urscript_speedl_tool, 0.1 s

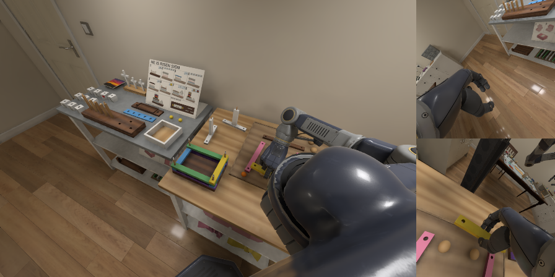R 255 555 337, 1 100 0, -58 1 -82, 19, tips 15 30 124, 23 63 125, 6 63 125, -10 42 57, -21 40 52. L -538 400 -20, 0 100 0, 70 0 -72, 32, tips 15 -23 124, 23 -70 125, 7 -70 125, -10 -40 66, -22 -39 59. Base. Head -34 46. Camera 651, 0 72 69, 100 0 0

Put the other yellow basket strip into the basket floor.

speedl(in_tool([-0.181, 0.074, -0.168, -0.02, -0.02, 0.71]), a=5) # right
rq_move(244) # right
set_thumb([0.000, 0.000, 0.000]) # right
set_index([0.000, 0.000, 0.000]) # right
set_middle([0.000, 0.000, 0.000]) # right
set_ring([0.000, 0.000, 0.000]) # right
set_little([0.000, 0.000, 0.000]) # right
speedl(in_tool([0.000, 0.000, 0.000, 0.00, 0.00, 0.00]), a=5) # left
rq_move(169) # left
set_thumb([0.000, 0.000, 0.000]) # left
set_index([0.000, 0.000, 0.000]) # left
set_middle([0.000, 0.000, 0.000]) # left
set_ring([0.000, 0.000, 0.000]) # left
set_little([0.000, 0.000, 0.000]) # left
set_base([0.000, 0.000, 0.00])
set_head([0.00, 0.00])
